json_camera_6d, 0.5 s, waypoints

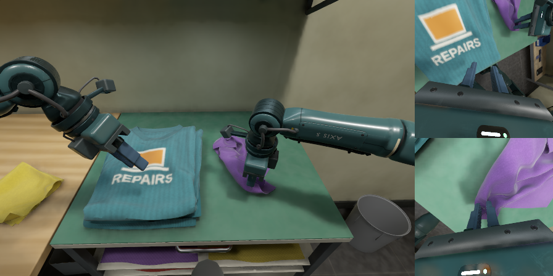R 119 111 548, 0 72 69, 31 -65 69, 13. L -147 50 415, 47 62 63, 77 5 -63, 32. Base. Head 0 40. Camera 1281, 0 -77 -64
{"right": {"position": [0.119, 0.111, 0.548], "rotation": [-0.950, -0.214, 0.227, 0.312, -0.655, 0.688], "gripper": 0.013}, "left": {"position": [-0.147, 0.050, 0.415], "rotation": [0.422, -0.784, 0.456, 0.774, 0.050, -0.631], "gripper": 0.032}, "base": [0.000, 0.000, 0.000], "head": [0.001, 0.698]}

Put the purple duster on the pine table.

{"right": {"position": [0.122, 0.090, 0.537], "rotation": [-0.941, -0.249, 0.227, 0.337, -0.670, 0.661], "gripper": 0.027}, "left": {"position": [-0.147, 0.050, 0.415], "rotation": [0.422, -0.784, 0.456, 0.774, 0.050, -0.631], "gripper": 0.032}, "base": [0.000, 0.000, 0.000], "head": [0.000, 0.696]}
